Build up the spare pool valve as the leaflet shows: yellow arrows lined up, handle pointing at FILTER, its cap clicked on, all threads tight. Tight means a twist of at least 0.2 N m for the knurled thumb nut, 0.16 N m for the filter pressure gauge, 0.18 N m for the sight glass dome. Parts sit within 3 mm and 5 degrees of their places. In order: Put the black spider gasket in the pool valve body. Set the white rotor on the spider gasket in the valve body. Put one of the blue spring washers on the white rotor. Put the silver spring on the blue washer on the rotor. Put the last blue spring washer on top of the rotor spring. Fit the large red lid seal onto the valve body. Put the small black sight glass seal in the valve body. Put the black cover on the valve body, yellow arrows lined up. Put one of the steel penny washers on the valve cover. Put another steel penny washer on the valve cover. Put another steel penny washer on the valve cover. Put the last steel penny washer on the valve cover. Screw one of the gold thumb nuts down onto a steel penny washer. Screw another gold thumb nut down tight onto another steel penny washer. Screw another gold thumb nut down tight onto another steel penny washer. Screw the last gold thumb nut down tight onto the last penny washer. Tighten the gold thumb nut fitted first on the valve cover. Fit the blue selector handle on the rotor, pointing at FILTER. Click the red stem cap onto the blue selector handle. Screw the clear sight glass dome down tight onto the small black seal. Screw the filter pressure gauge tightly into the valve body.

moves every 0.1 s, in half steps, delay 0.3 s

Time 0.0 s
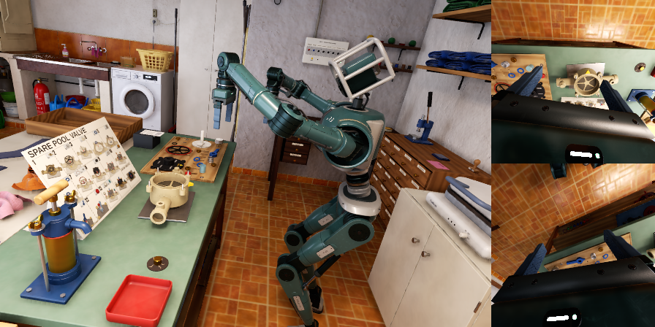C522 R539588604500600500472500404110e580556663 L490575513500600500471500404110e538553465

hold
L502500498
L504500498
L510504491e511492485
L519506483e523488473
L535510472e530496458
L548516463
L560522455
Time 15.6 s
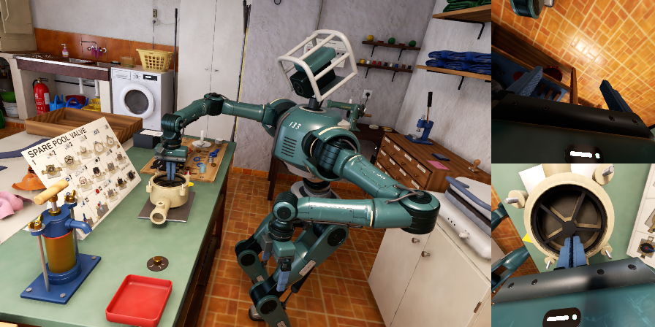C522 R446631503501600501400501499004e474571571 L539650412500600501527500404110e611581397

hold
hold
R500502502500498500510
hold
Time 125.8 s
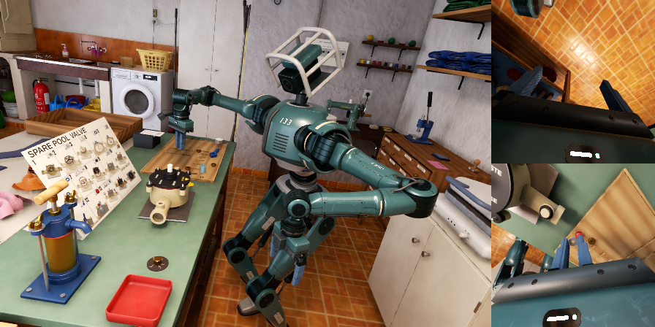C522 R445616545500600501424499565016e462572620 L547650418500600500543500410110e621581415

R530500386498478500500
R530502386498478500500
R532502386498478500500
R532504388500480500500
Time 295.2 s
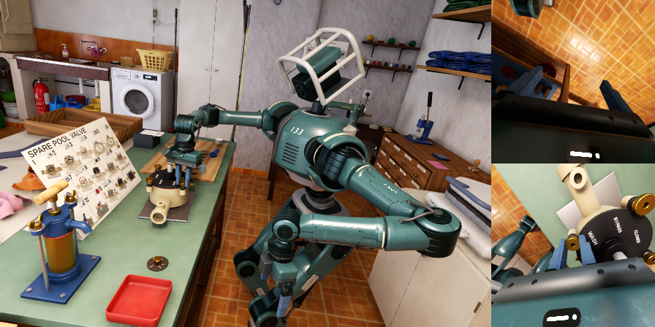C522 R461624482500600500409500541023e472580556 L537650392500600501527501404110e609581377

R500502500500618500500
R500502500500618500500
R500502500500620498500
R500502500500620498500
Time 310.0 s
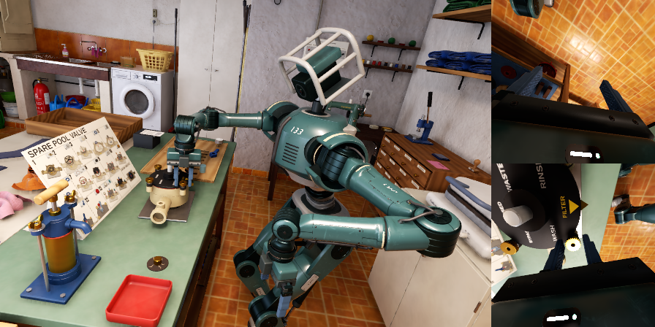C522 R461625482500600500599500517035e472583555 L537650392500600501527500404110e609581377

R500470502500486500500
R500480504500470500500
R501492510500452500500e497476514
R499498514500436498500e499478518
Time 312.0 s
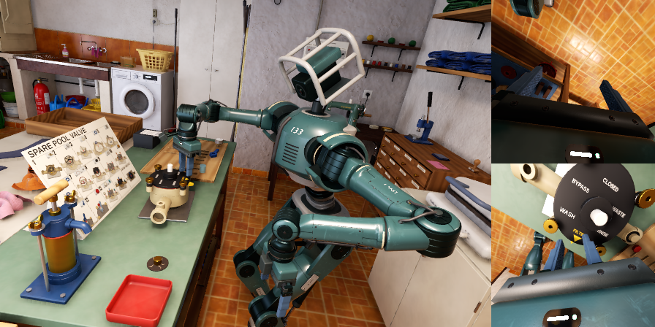C522 R460618495501600500426500567035e472578567 L537650392500600501527501404110e609581377

R499500516500416500500
R499500516500416500500
R501500516500416500500
R501500516500416500500
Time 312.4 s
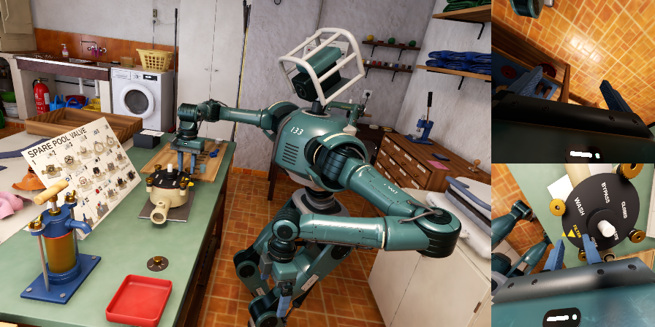C522 R461618498500600500401500513035e473578570 L537650392500600501527501404110e609581377

R501500516500416498500
R499500516500416498500
R499500516498416500500
R499500516498416500500
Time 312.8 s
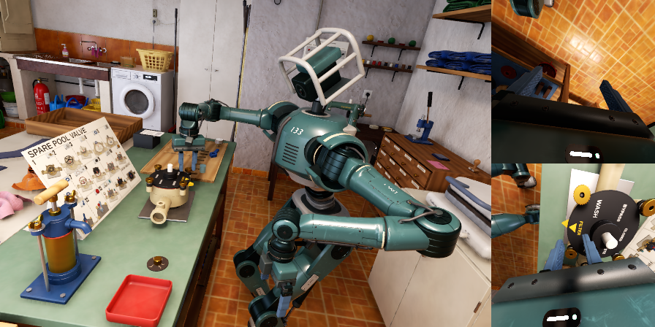C522 R461618501500600501411500454035e473578573 L537650392500600501527501404110e609581377

R499500516500416500500
R501500514500418500500
R501500514500416500500
R501500516500416500500
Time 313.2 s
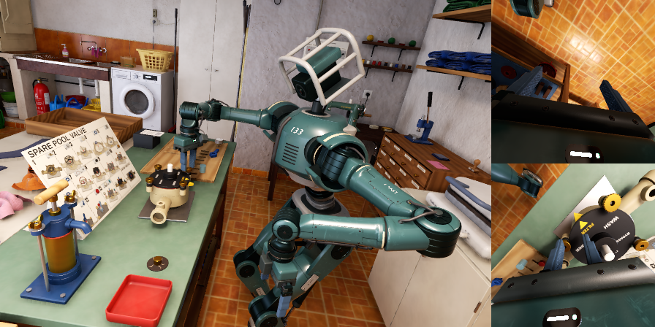C522 R460618505500600500454500411035e474579577 L537650392500600501527501404110e609581377

R499500516500418500500
R499500516500418500500
R499500516500424498500
R501500512500436498500
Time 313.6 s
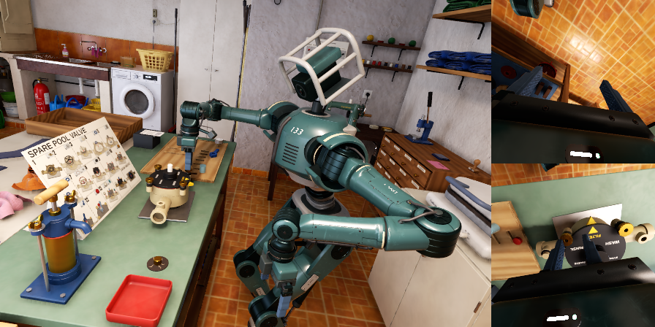C522 R461618508500600500513500401035e475579580 L537650392500600501527501404110e609581377

R500500508500452500500
R500500504500472500500
R500500502500488500500
hold
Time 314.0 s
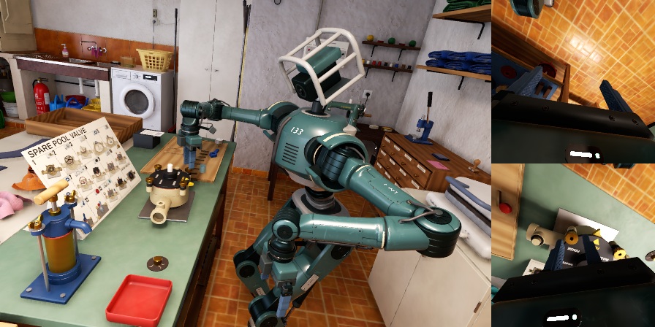C522 R461618511501600500560500420035e475580582 L537650392500600501527500404110e609581377

hold
R498506502
R496512502
R496522500
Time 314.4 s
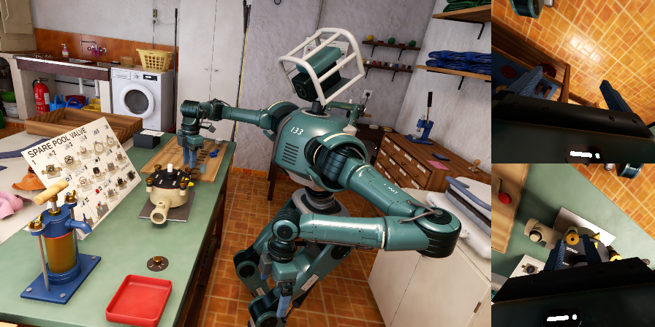C522 R461618511501600500567500426035e476580583 L537650392500600501527500404110e609581377

R498528500
R498524500
R500514500
R500508500
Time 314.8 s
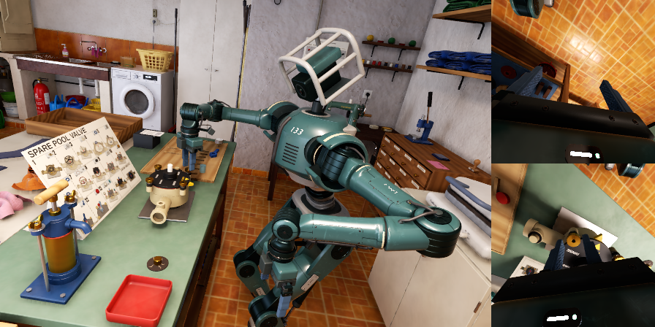C522 R460622512501600500567500426035e476582583 L537650392500600501527501404110e609581377

hold
R500500500
R500498500500500500479
hold
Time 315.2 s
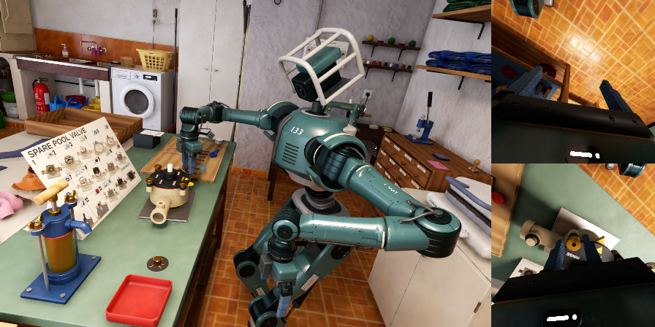C522 R460624512501600500567500426035e476583584 L537650392500600501527501404110e609581377

hold
hold
hold
hold
R498500500500534502500
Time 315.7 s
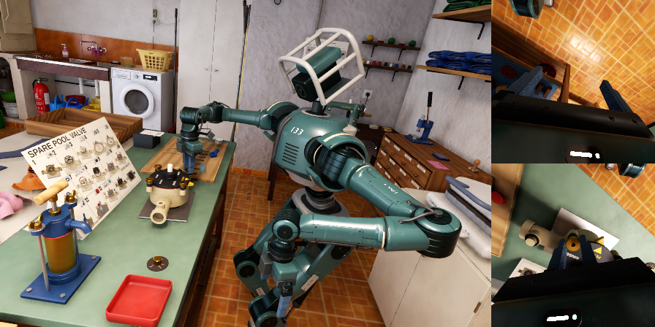C522 R460624511501600500567500426025e476583583 L537650392500600501527501404110e609581377

R498500500500570502500e500494502
R498500500502596500500
R498500502502606500500
R498500502502612502500
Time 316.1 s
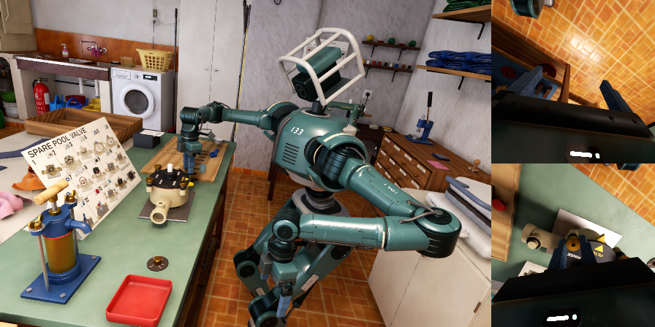C522 R460624511501600500554500416025e476583583 L537650392500600501527501404110e609581377

R498500502502614502500
R498500502502614500500
R498500502502614500500
R498500502502612500500
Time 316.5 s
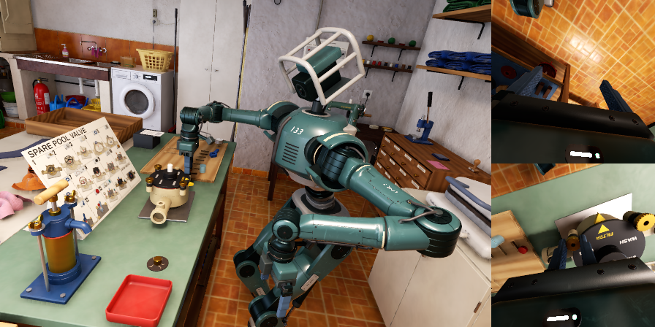C522 R460624511501600500481500402025e476582584 L537650392500600501527501404110e609581377

R498500502502614500500
R498500502502616500500
R498500502502614500500
R498500502502614500500e500496502
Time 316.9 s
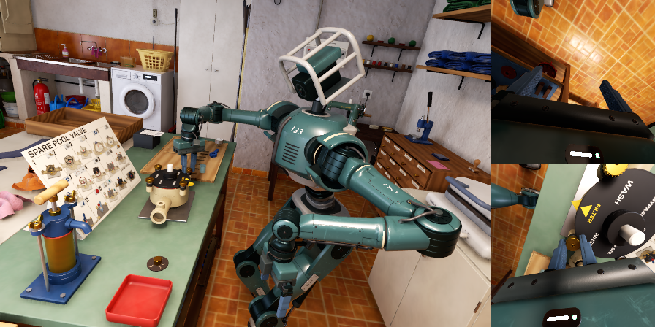C522 R460624511501600500415500447025e476583584 L537650392500600501527501404110e609581377

R498500502502614500500
R500500502502614500500
R500500502502612500500
R500500502502614500500
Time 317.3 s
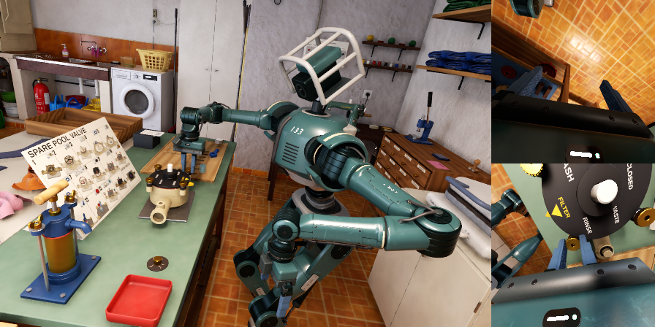C522 R460624511500600500404500526025e476583584 L537650392500600501527501404110e609581377

R500500502502612500500
R500500502502614500500
R500500502502612500500
R498500502502600500500
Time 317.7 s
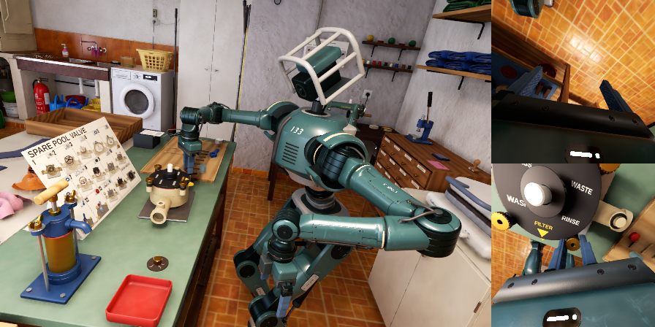C522 R460624511500600500453500588025e476584583 L537650392500600501527501404110e609580377

R498502502500582500500
R498502502500550500500
R500500500500520500500
hold
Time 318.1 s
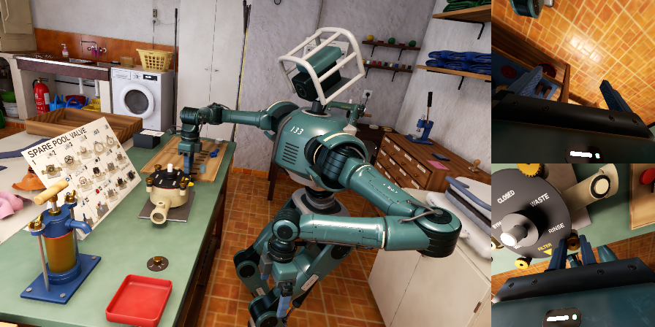C522 R460624511500600501525499597025e476584583 L537650392500600501527501404110e609580377

hold
R500500502500526500500e500494502
R500500502500552500500
R500500502502564500500
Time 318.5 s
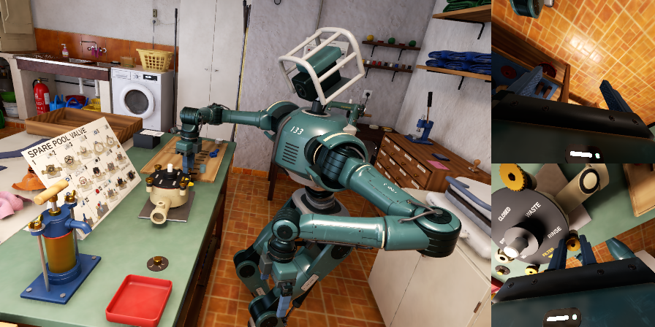C522 R460625511500600500539500592025e476585583 L537650392500600501527501404110e609580377

R502500502502560500500
R502500500500538500500
hold
hold
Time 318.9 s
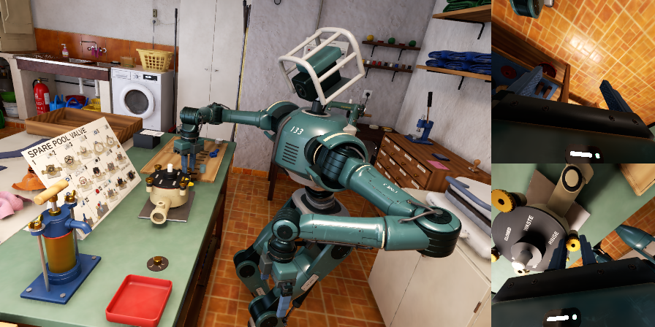C522 R460624512500600501569499573024e476584583 L537650392500600501527500404110e609581377

hold
R500500502500518498500
R500500502500536500500
R500500502502548500500
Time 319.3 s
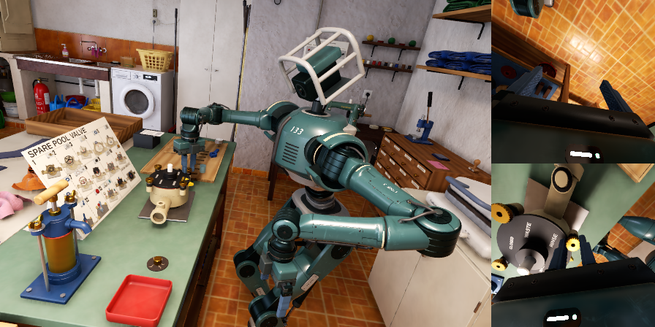C522 R460625511500600500576500565023e476584583 L537650392500600501527501404110e609580377

R502500502502546500500
R502500500500530500500
hold
hold
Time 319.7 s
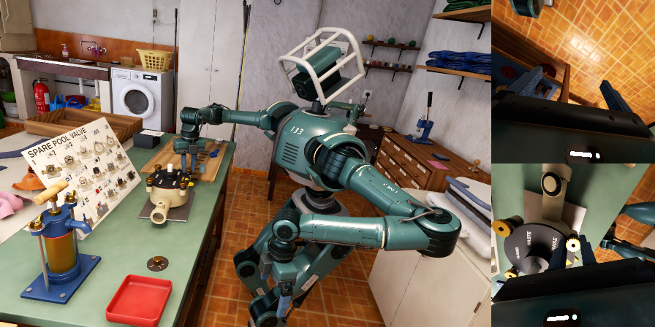C522 R460624512500600501589500545025e476585583 L537650392500600501527501404110e609581377

R500500502500502498510
hold
R500500500500500500500
hold
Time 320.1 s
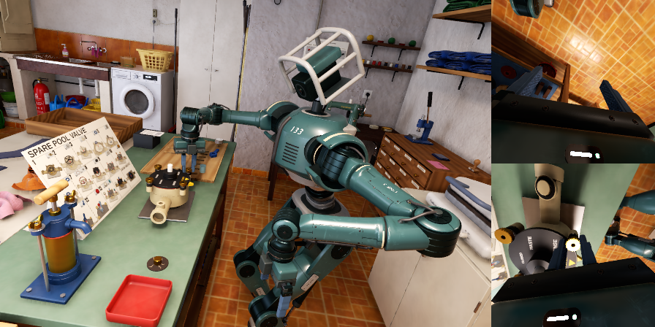C522 R460625512500600500593500537025e476585583 L537650392500600501527501404110e609581377

hold
R500494500
R500486500
R500476500
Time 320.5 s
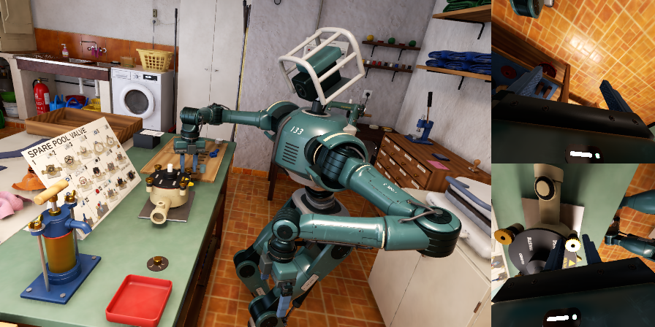C522 R460625512500600500593499537035e476585583 L537650392500600501527501404110e609581377

R500470500e498470502
R498476506e500468508
R497486516e503476514
R494496538500502500500e512490535 Le500506502
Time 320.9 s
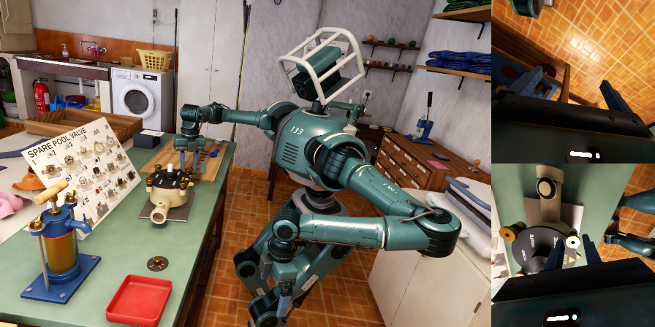C522 R460621512500600500593500537035e476584583 L537650392500600501527500404110e609581377

R489500563500504500503
R487498589500504500500
R485502605500506500500
R488500613500506500500
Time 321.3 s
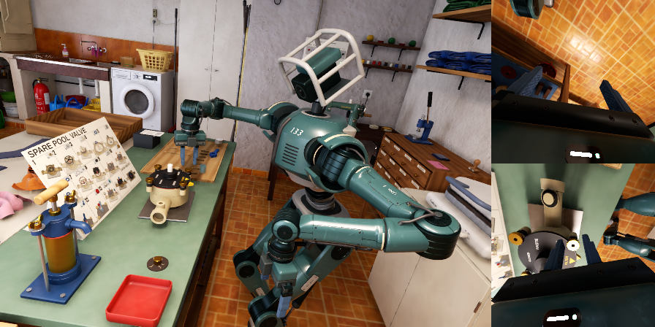C522 R459618517500600500593500536036e477579587 L537650392500600501527501404110e610582377

R492500613500506500504
R496500614
R500502614502504500500
R504510614502506500500
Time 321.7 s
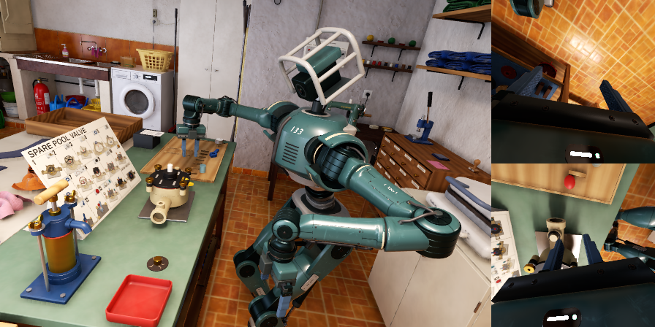C522 R457618539500600500595500532042e486579604 L537650392500600501527501404110e609581377

R506518612500506500504
R510526612500506500500
R514530609500506500500
R518534609500506500500
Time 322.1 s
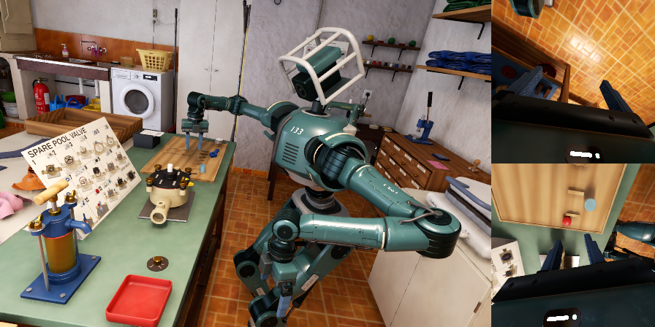C522 R457620563500600500596500529046e501579620 L537650392500600501527501404110e609581377

R522534611500506500504
R526536611502506500500
R530536611502506500500
R532536609500506500500e577488520
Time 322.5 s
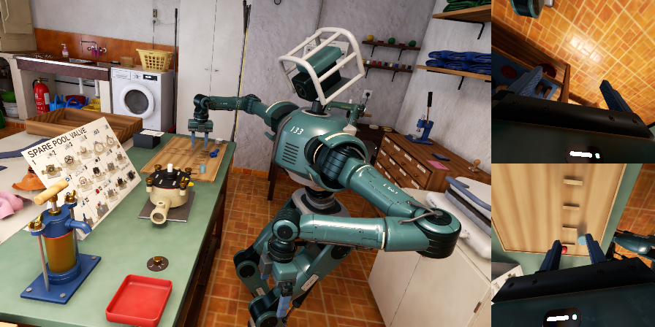C522 R461626587500600499597500525050e519578631 L537650392500600501527501404110e609581377

R536534608500506500504
R537534602
R537534592502504500500
R527530567500504500500
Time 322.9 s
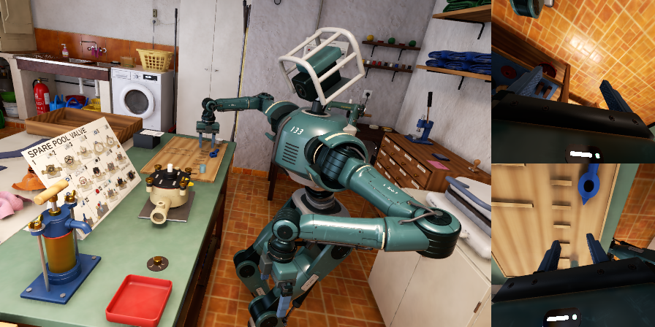C522 R468634610500600499598500520054e536574636 L537650392500600501527501404110e609581377

R518524545
R509514522
R504506508
hold
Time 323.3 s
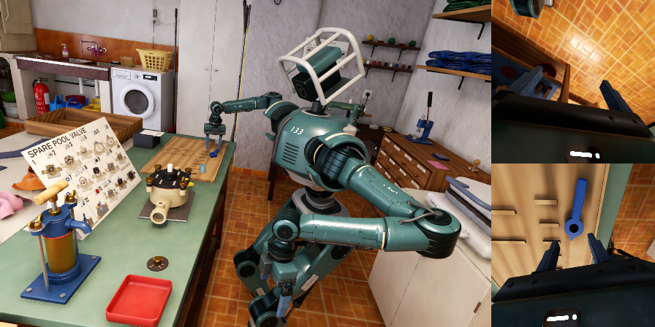C522 R475641627500600499598500518054e547571637 L537650392500600501527501404110e609581377

hold
hold
R498504500
R498510500
R496520502502502502500
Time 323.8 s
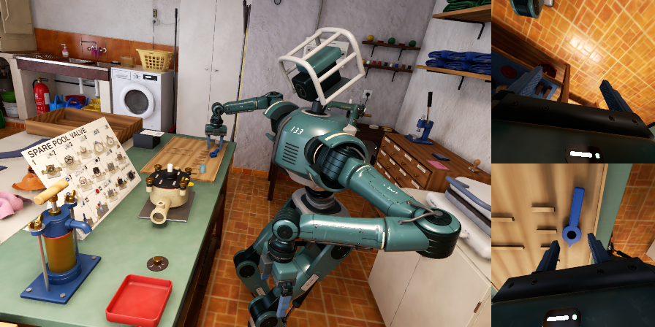C522 R475642629500600500598500518054e548571637 L537650392500600501527500404110e609581377

R496528502
R498530502
R498526500
R498516500
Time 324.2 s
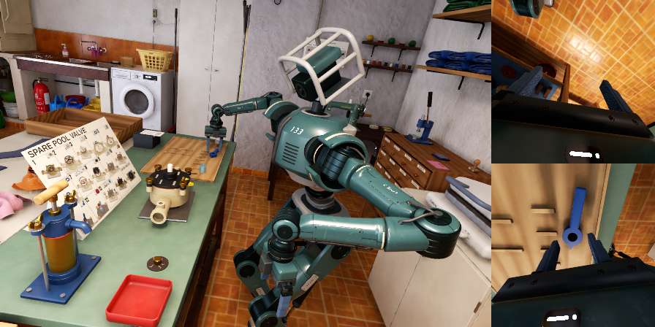C522 R475645629499600501599501517054e548571637 L537650392500600501527500404110e609581377

R500510500
hold
hold
hold
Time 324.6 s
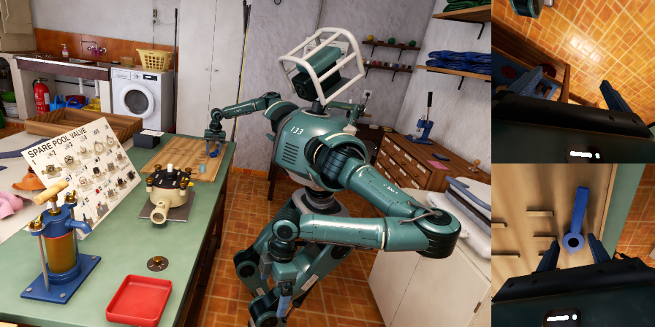C522 R474650629499600501599501517054e546571637 L537650392500600501527500404110e609581377

R500500500500500500475
hold
hold
hold
hold
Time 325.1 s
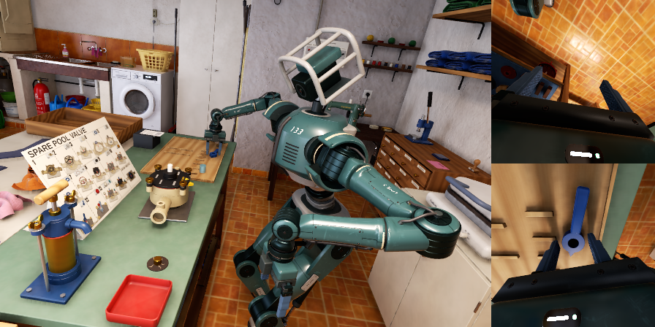C522 R474650629499600501599501517052e546571637 L537650392500600501527500404110e609581377

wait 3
R500496500
R500490500
R500476500e512506501
R500460498
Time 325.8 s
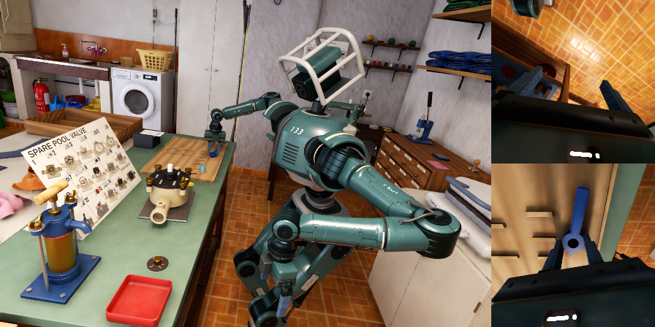C522 R474650629499600501599501517038e546571637 L537650392500600501527500404110e609581377

R498442492500496500500
R493430484500492500500
R488424463500486498500
R481424439500476498500
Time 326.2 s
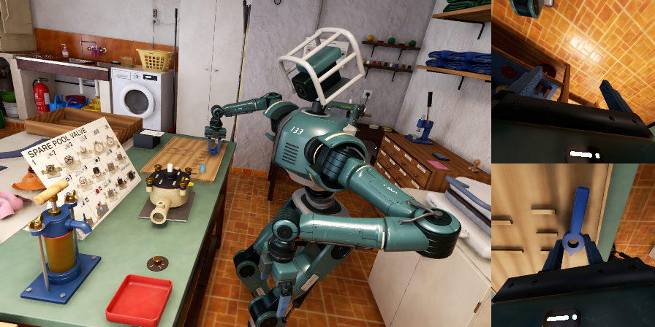C522 R475644629499600501599501517038e547572637 L537650392500600500527500404110e609581377

R474422415500466500500
R471422399500460500500
R470426393500458498500
R470430393500458498500
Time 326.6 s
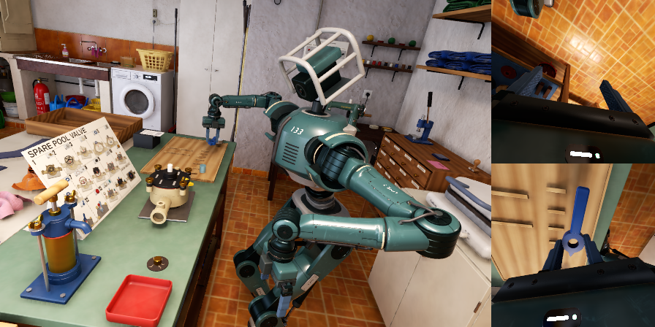C522 R471628619499600501595501531038e546572637 L537650392500600500527500404110e609581377

R472442391500458500500
R474458391500458500500
R476476391500458498500
R476488391500456498500e412504454 Le500502500
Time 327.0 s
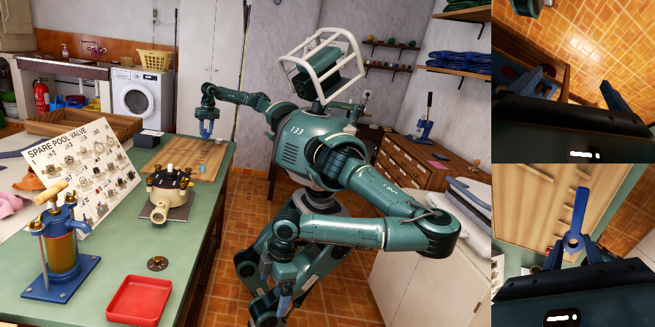C522 R465612597499600501582500558038e530575635 L537650392500600500527500404110e609581377

R478498391500456500500
R478500391498458500500
R480502391498458498500
R482500391498458500500e426496432
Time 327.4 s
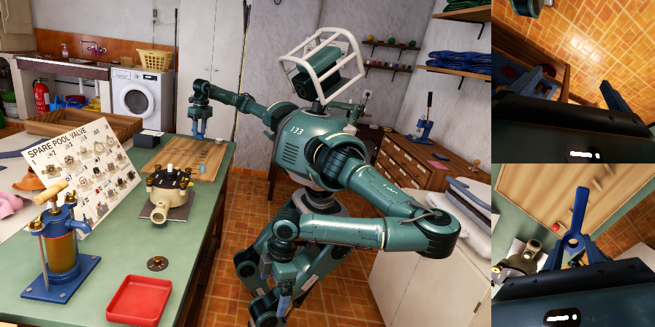C522 R460607574500600501559499581038e510577627 L537650393500600500527500404110e609582377

R484500391500456500500e434482429 Le500496498
R484500391500456500500e442468427
R484500393500458500500e446474421
R486498391498458500500e450482414
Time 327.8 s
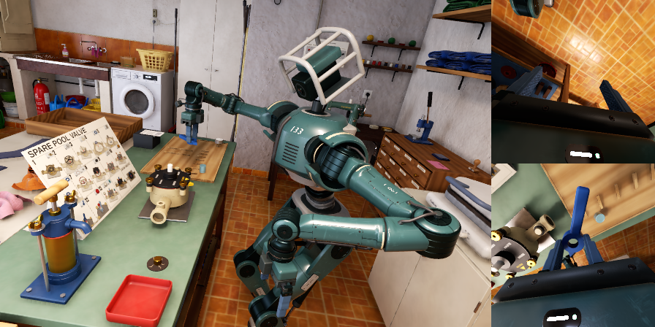C522 R455608551501600501532499595038e494577613 L537650392500600500527500404110e609581377

R488500390498458500500e458476414
R488502390498458500500e463478410
R491500394498458500500e469486407
R493500398498460500500
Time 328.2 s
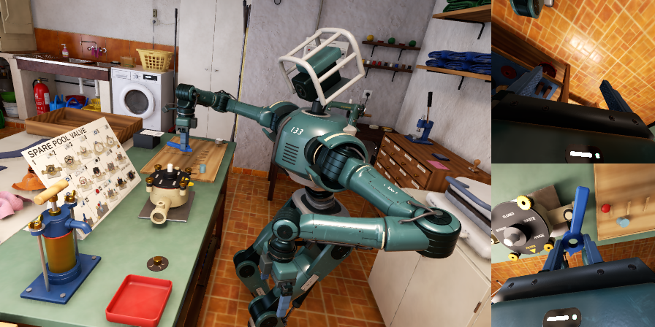C522 R452608528501600501500499600038e481572596 L537650392500600500527500404110e609581377

R493498412498466502500
R496500430500472502500
R498500458500484500500
R499500478498492500500
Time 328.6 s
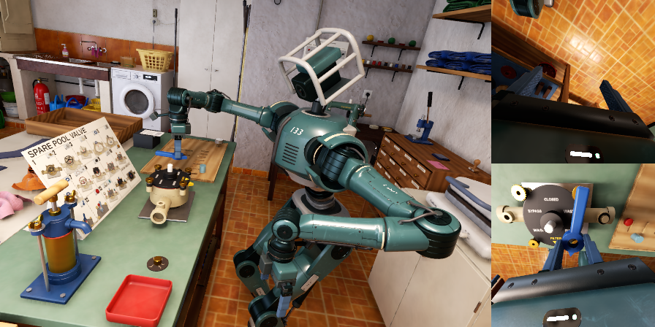C522 R450608504501600501468500595038e474568573 L537650392500600500527500404110e609581377

hold
hold
hold
R498500498
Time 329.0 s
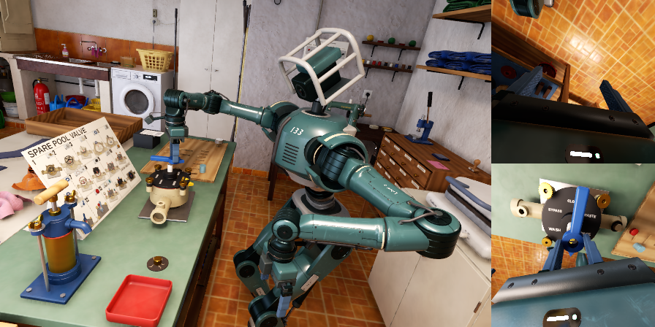C522 R449608498501600500461500592038e473568567 L537650392500600500527500404110e609581377

R494502498
R488504497
R486506495
R488506495500502502500
R492510496
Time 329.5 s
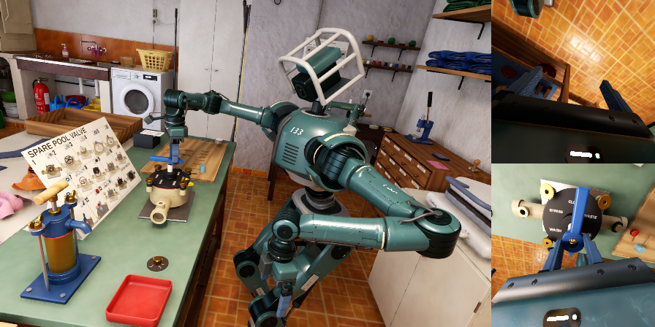C522 R449608498501600500461500592038e473568567 L537650392500600501527500404110e609581377

R496518498
R498526500
R500530500
R500530500
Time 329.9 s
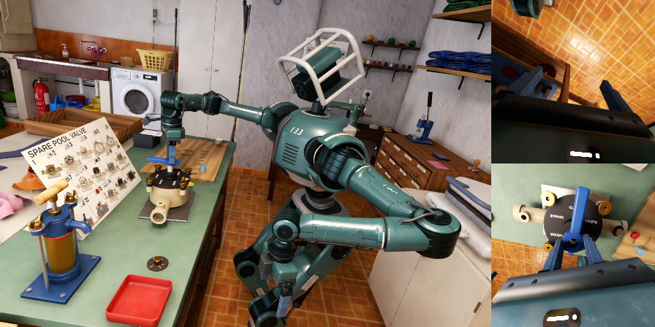C522 R446609497500600500462500592038e473569565 L537650392500600501527500404110e609581377

R500520500
R500510500
R500504500
hold
